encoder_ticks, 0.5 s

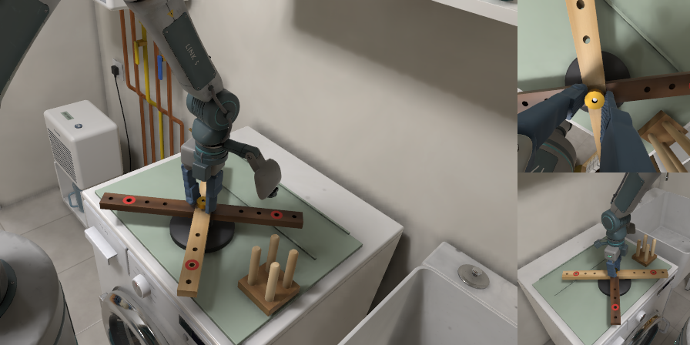R joints 10 33 118 0 29 158, 497 -83 93, 0 0 -100, 20 -98 0, 28. Torso joints 255. Camera -27 -540 716, 67 43 -60, 60 -79 10
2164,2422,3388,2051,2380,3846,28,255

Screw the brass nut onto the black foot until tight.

2164,2421,3390,2051,2379,3886,1,255
